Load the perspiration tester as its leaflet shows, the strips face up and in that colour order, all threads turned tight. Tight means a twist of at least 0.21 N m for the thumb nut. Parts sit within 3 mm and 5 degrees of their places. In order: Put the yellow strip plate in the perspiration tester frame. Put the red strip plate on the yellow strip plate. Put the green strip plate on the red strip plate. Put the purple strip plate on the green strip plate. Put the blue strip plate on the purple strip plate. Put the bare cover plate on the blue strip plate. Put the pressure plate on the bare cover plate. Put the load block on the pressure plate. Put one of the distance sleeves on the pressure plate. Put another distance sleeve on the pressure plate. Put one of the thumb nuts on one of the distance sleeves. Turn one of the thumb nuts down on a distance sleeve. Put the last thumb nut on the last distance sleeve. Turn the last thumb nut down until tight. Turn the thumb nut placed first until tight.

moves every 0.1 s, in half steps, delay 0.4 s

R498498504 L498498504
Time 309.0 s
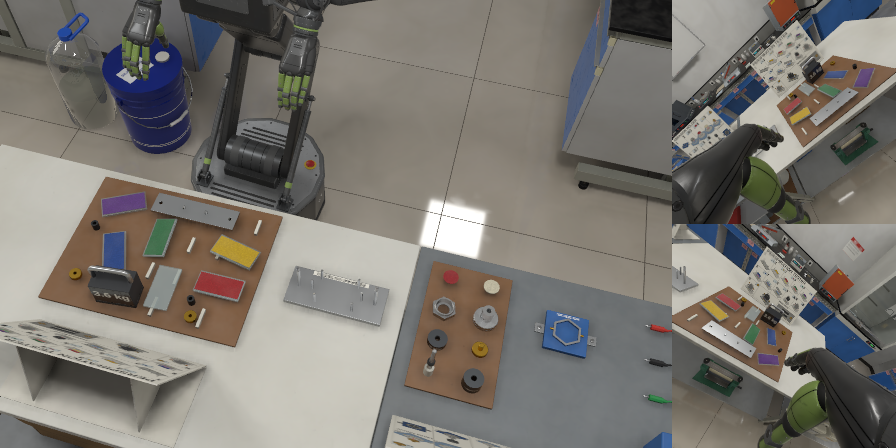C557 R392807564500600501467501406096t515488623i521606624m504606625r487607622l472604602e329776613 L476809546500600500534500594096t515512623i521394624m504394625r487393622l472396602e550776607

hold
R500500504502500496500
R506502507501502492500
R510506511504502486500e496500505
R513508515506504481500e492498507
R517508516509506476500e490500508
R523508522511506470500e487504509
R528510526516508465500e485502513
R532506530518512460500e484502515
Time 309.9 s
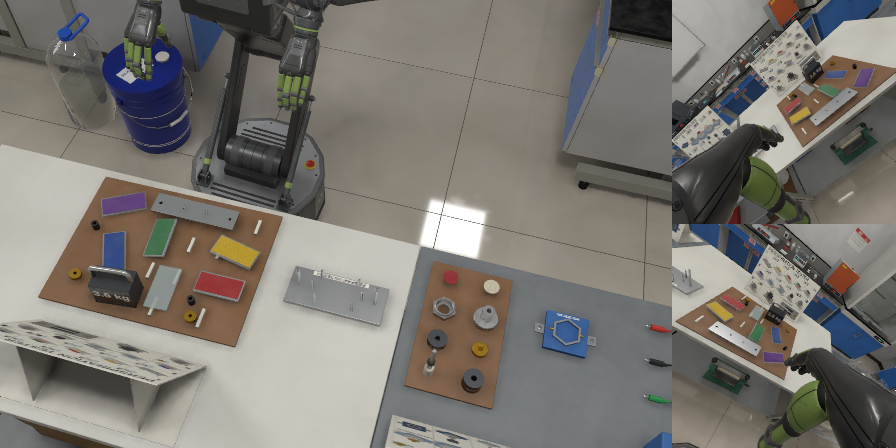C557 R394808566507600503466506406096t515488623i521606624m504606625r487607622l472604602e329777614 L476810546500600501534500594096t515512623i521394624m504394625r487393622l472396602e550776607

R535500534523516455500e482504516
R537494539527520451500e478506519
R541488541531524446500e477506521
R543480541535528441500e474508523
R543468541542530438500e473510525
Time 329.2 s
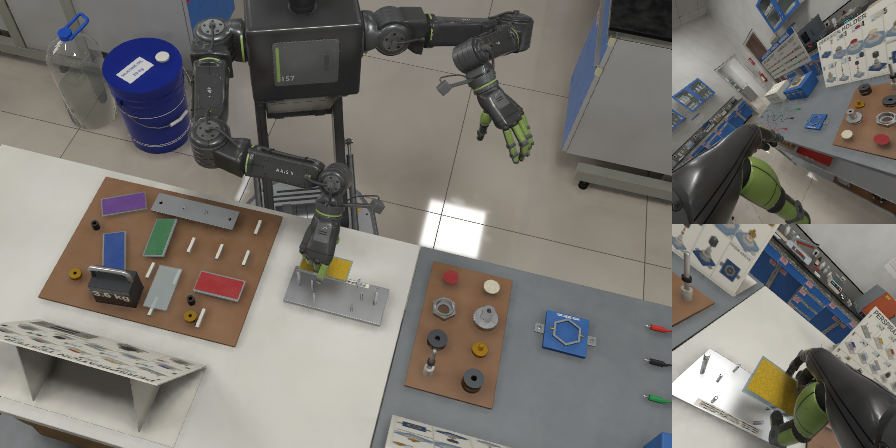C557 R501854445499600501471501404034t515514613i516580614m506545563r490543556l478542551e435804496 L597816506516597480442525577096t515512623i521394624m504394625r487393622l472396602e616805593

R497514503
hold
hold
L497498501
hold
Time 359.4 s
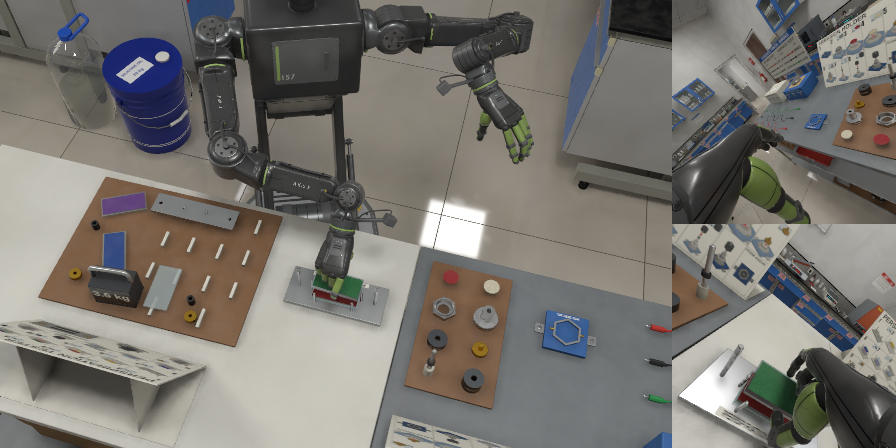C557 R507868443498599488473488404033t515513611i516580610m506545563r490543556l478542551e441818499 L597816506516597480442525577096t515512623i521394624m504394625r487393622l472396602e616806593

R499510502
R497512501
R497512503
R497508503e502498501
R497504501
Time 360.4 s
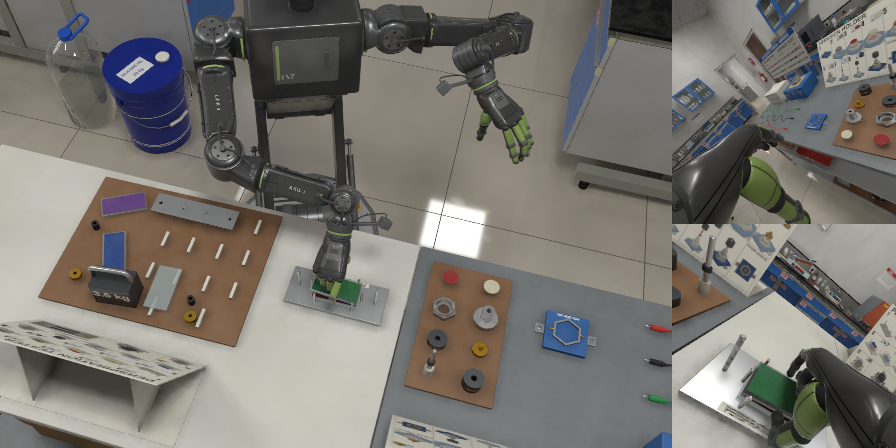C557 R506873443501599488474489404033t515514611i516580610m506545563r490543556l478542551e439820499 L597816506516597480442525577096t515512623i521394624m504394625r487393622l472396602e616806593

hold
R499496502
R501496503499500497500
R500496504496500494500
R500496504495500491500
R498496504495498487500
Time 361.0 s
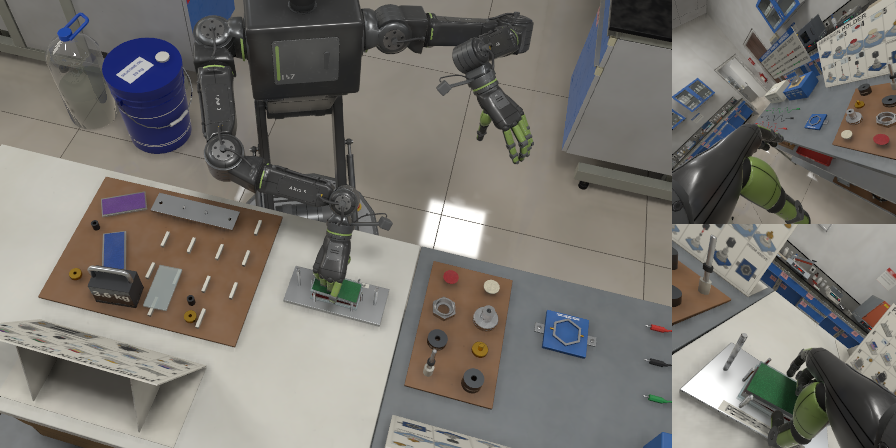C557 R506873443501599488474489404033t515514611i516580610m506545563r490543556l478542551e439820499 L597816506516597480442525577096t515512623i521394624m504394625r487393622l472396602e616806593

R498496504494498484500
R498496504494500489500
R498496504497500492500
R498498504
hold
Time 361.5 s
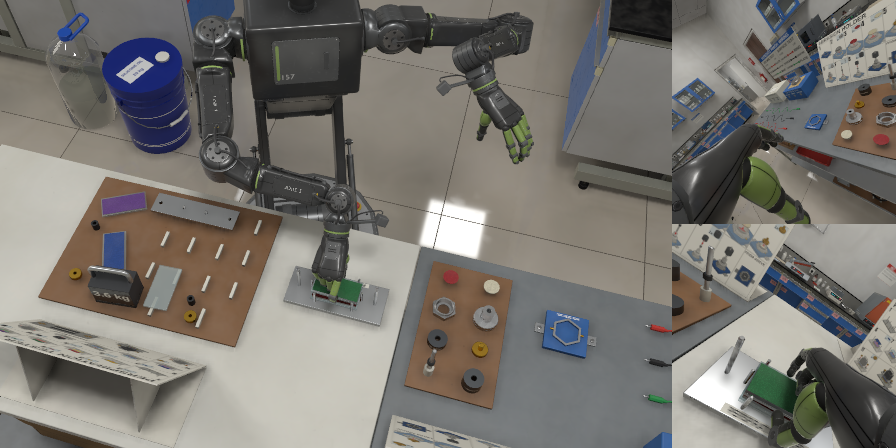C557 R507873443509598485473488404033t515514611i515581610m506545563r490543556l478542551e436821499 L597816506516597480442525577096t515512623i521394624m504394625r487393622l472396602e616806592

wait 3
R498500504
R498504504
R498512504
R498516504
R498514504
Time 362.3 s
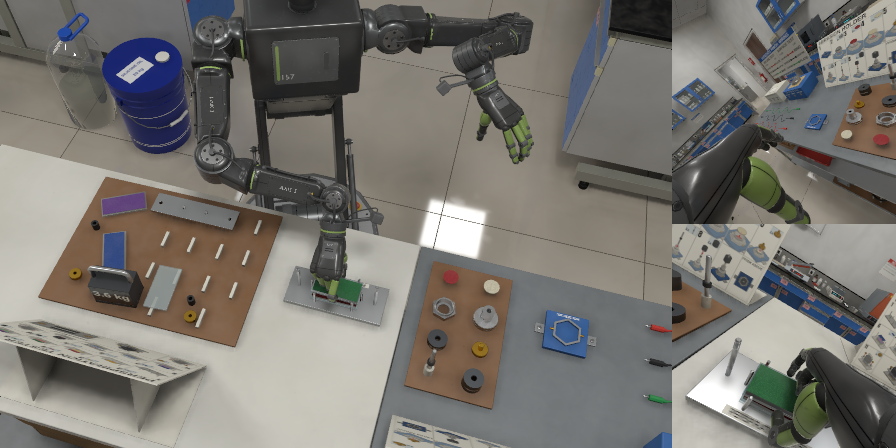C557 R507873443514598483473488405033t515514611i515581610m506545563r490543556l478542551e433823499 L597816506516597480442525577096t515512623i521394624m504394625r487393622l472396602e616806592

R498510504
hold
hold
Rt501505499
hold
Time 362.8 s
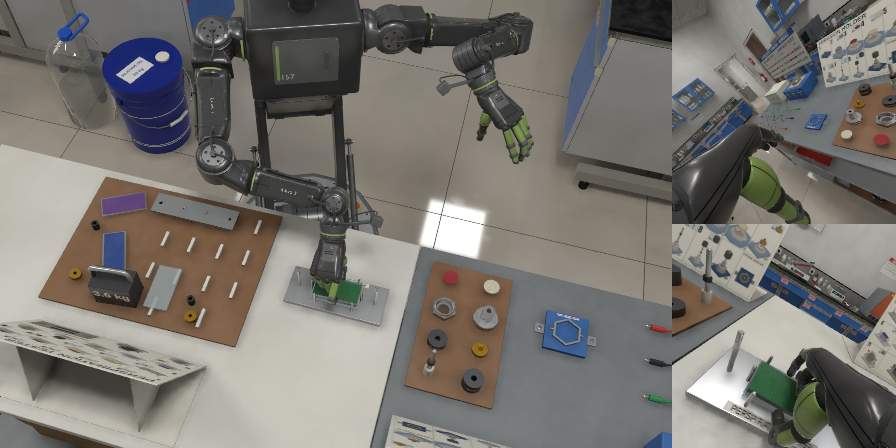C557 R507877443514598483473488405033t515515611i515581610m506545563r490543556l478542551e433824500 L597816506516597480442525577096t515512623i521394624m504394625r487393622l472396602e616806592

Rt501504500i500494499
Rt500501500i500498500
Rt500499502i500501502
Rt499498504i500503505
R497498501t499497507i500503507
Rt500497505i500503505
Ri500501503
hold
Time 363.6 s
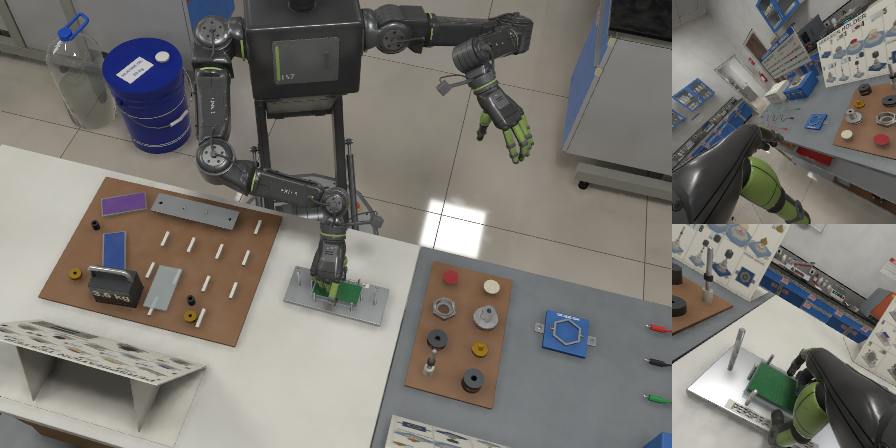C557 R507877444514598483473488404034t515514612i515582612m506545563r490543556l478542551e433825500 L597816506516597480442525577096t515512623i521394624m504394625r487393622l472396602e616806592

Rt500499501m500499503r500499502l500499501
Rt500498500m500500506r500496504l501498505
R497496501t500498500m500500506r500499505l500499503
R497494501m500500506r500499503l501498503
R497492501t500499500m500499505r500500502l501498503
R497492501r500500502
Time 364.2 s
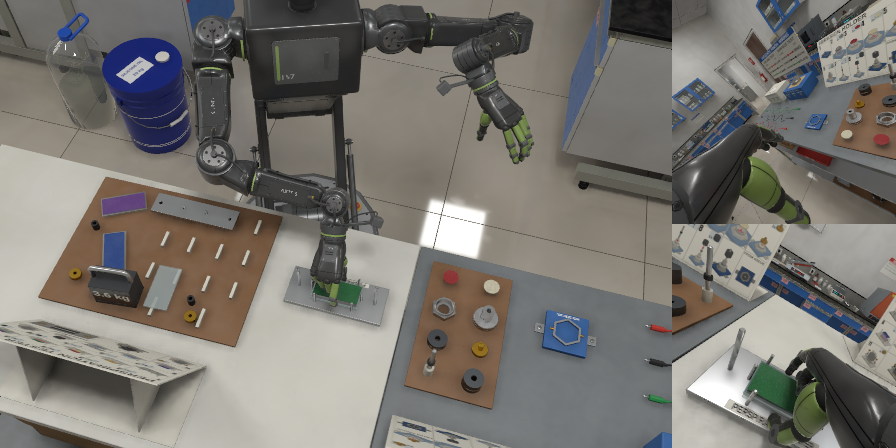C557 R507877444514598483473488404039t515511618i515586619m506544564r490543556l478542551e433825500 L597816506516597480442525577096t515512623i521394624m504394625r487393622l472396602e616806593

R497492501m500500502r500500502l500499502
R497488501m500500501r500500502l500500502
R497482501m500500501r500500502
R497474503r500500502
R494464504500498500500r500500502l500500501e492480494
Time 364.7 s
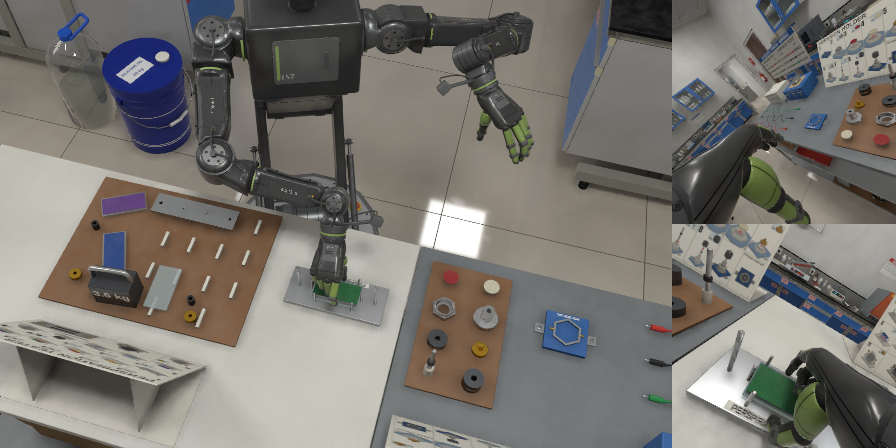C557 R507876443514598483473488405041t515509618i515586619m506543573r490541562l479539557e433825500 L597816506516597480442525577096t515512623i521394624m504394625r487393622l472396602e616806593

R475446506500494500500e469470490
R450436513501492503500e447468491
R421452519503492503500e418472498
R402478523504492502500
R390496525504490502500
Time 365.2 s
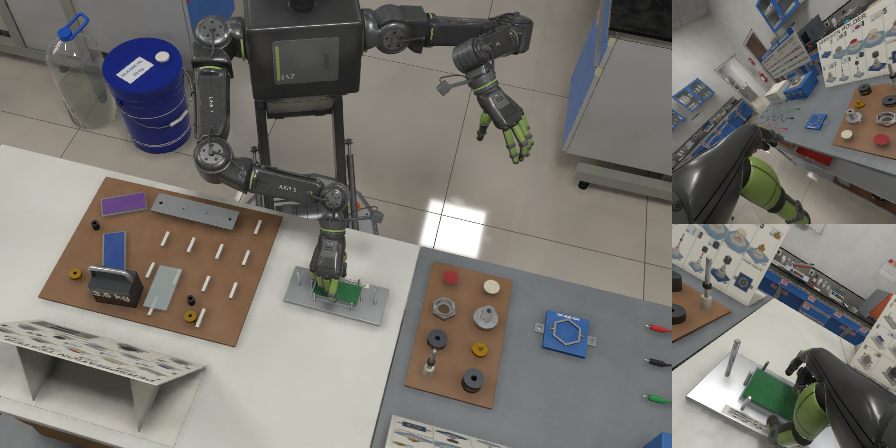C557 R507871444514598483473488404041t515509618i515586619m506543574r490541565l479539559e432822499 L597816506516597480442525577096t515512623i521394624m504394625r487393622l472396602e616806593

R390500525505490504500
R392502526505490504500e398492535
R394500526503490503500e400486542
R393500528503490503500e400486551
R390500529503492503500e405484558
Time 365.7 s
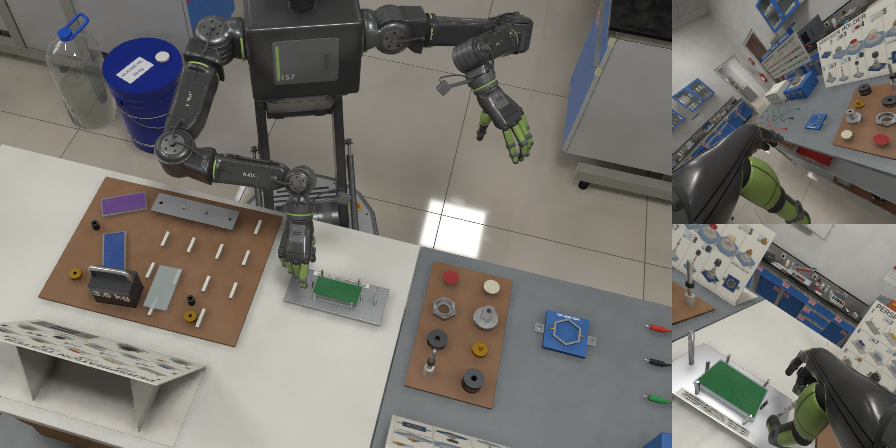C557 R486862448514598486481489402041t515509618i515586619m506543574r490541566l478539559e409817500 L597816506516597480442525577096t515512623i521394624m504394625r487393622l472396602e616806593

R392500530504492502500
R395500533504490502500
R397502539503490503500
R397502543505490504500
R400500547503490503500
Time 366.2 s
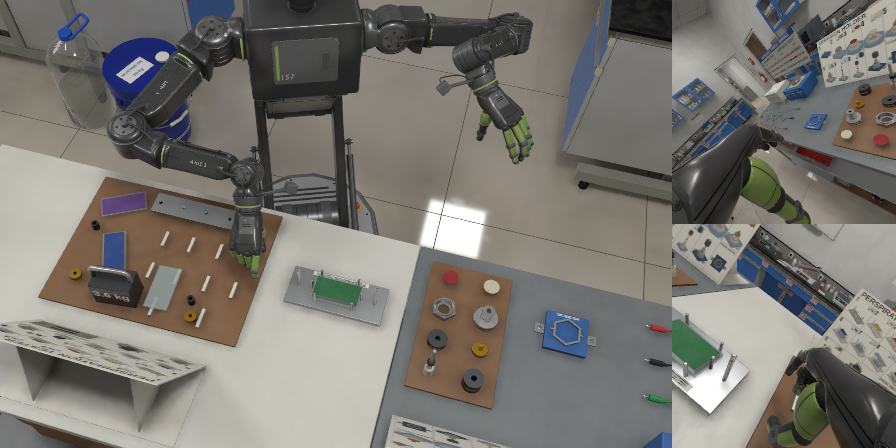C557 R457862454511599490490491401041t515509618i515586619m506543574r490541566l478539559e381814512 L597816506515597480442525577096t515512623i521394624m504394625r487393622l472396602e616807592

R403498550503490503500
R405500555503492503500
R406500556503492503500
R408500562503490503500
R411500565503490503500
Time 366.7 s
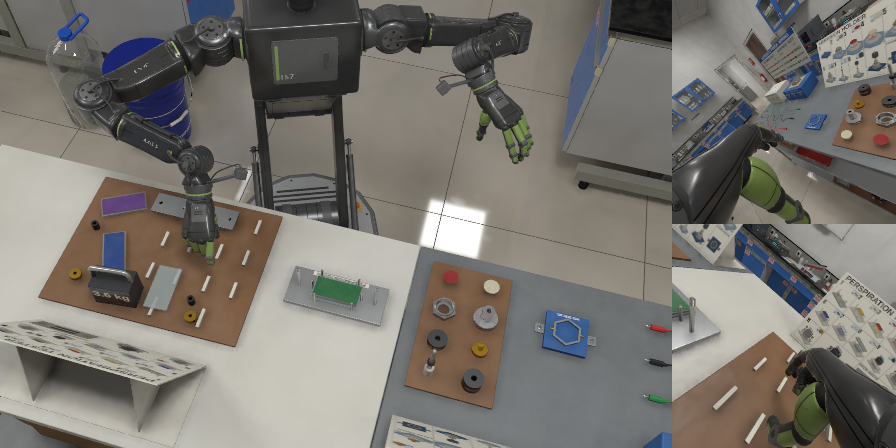C557 R429863464509599493500493400041t515509618i515586619m506543574r490541566l478539559e360809535 L597816506516597480442525577096t515512623i521394624m504394625r487393622l472396602e616807592

R412500568503490503500
R415500567503490503500e493472607
R417502568503492503500e502474606
R415500567503492503500e510468599
R414500569503490503500
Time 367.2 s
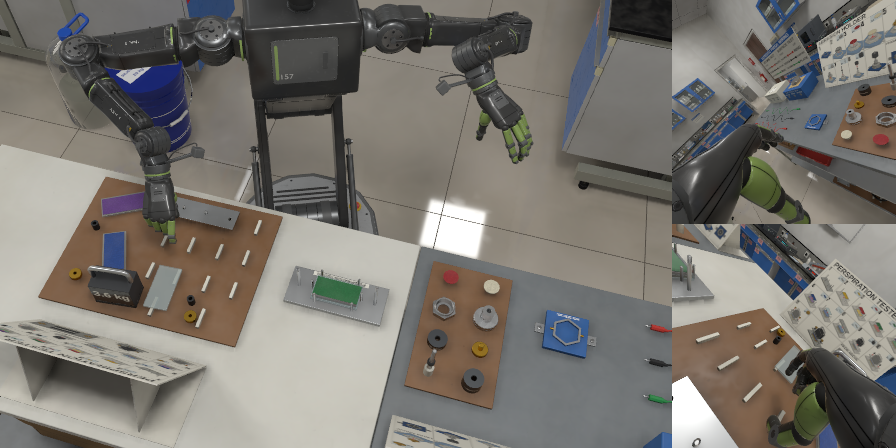C557 R404863480506600496508495400041t515509618i515586619m506543574r490541566l478539559e349801563 L597816506516597480442525577096t515512623i521394624m504394625r487393622l472396602e616806592

R417502566503490503500
R424514560503490503500
R436524548503492503500
R461528528501494503500
R487526509501496503500
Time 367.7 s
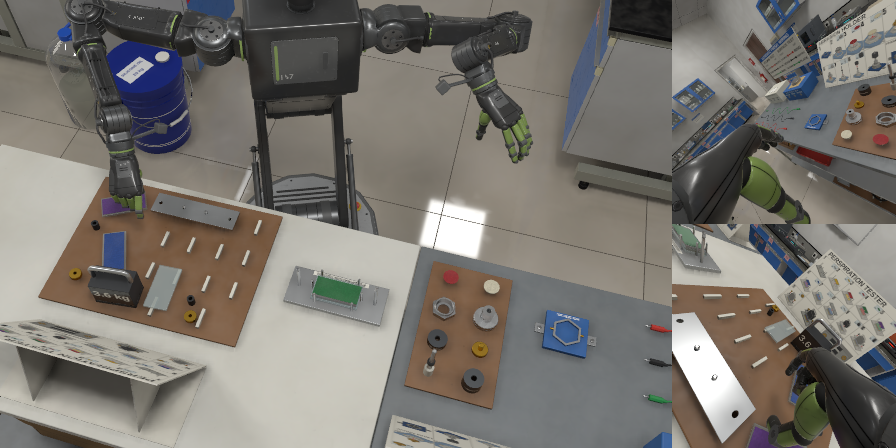C557 R381863498503600498517497401041t515509618i515586619m506543574r490541566l478539559e350792591 L597816506516597480442526577096t515512623i521394624m504394625r487393622l472396602e616806593

R499516502
hold
hold
hold
hold
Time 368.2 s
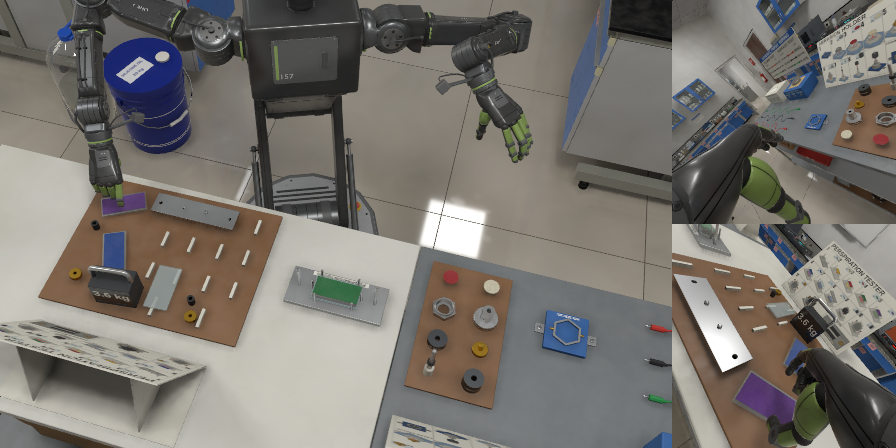C557 R367869508501600499523499403041t515509618i515586619m506543574r490541566l478539559e353788599 L597816506516597480442526577096t515512623i521394624m504394625r487393622l472396602e616806593

R501500498
hold
R501508498
R501516498
R503528499
R503538499
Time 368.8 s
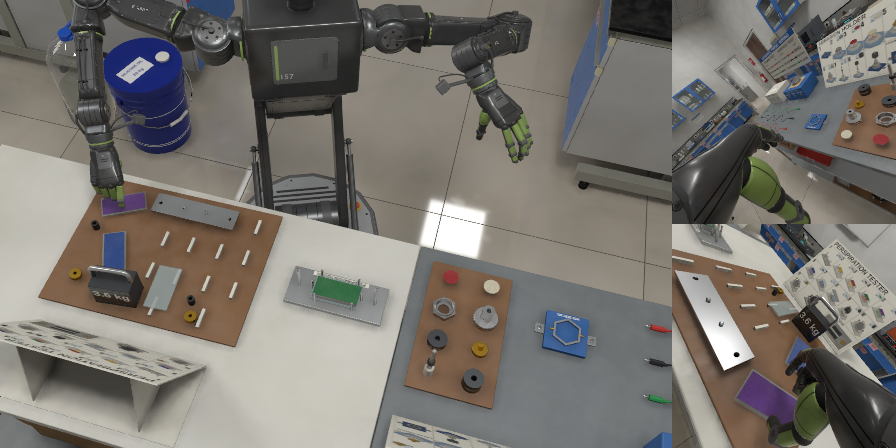C557 R367870508501600500523500403041t515509618i515586619m506543574r490541566l478539559e353788599 L597816506516597480442526577096t515512623i521394624m504394625r487393622l472396602e616806593

R501536498
R500528500
R500516500
R500508500498500499500
hold
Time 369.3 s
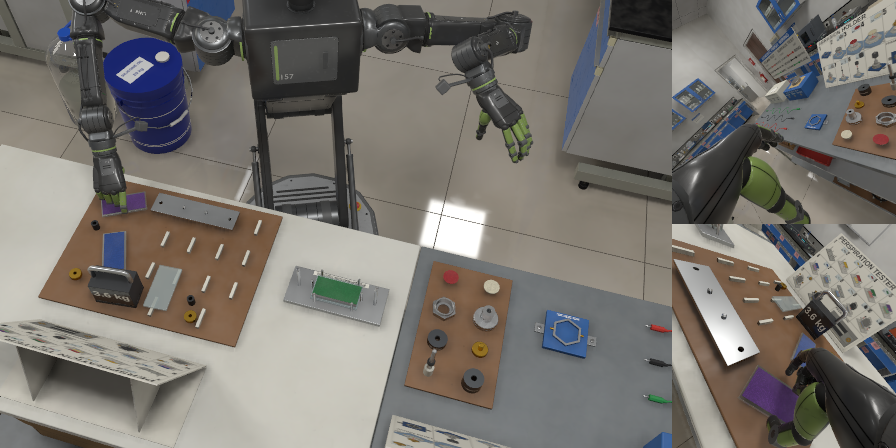C557 R367877508501600500523500403041t515509618i515586619m506543574r490541566l478539559e352789596 L597816506516597480442526577096t515512623i521394624m504394625r487393622l472396602e616806593

Rt499499500
R501506498
hold
hold
R500508500t500502497i500495493
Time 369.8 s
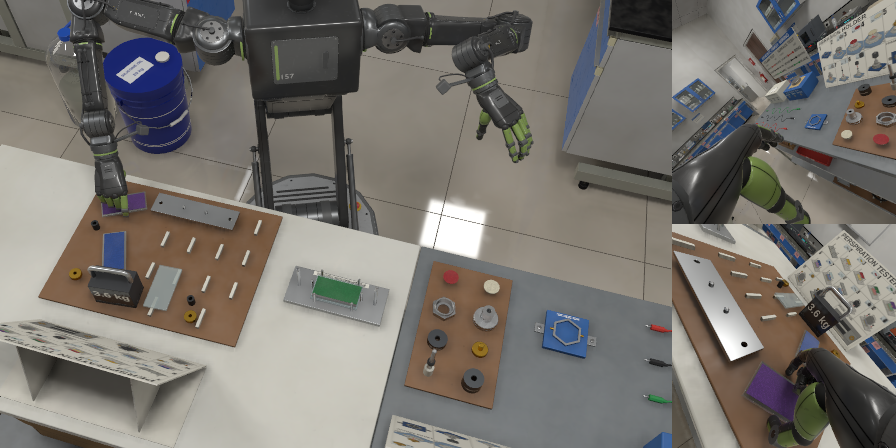C557 R367880508501600499523499403041t515509618i515586619m506543574r490541566l478539559e351790594 L597816506516597480442526577096t515512623i521394624m504394625r487393622l472396602e616806593

R500510500t500505492
R500512500i500495493
R501508498t501505493i501496494
R501502498t500501501i500499500
Rt500503502i500497501m500500499r500500499l501501499
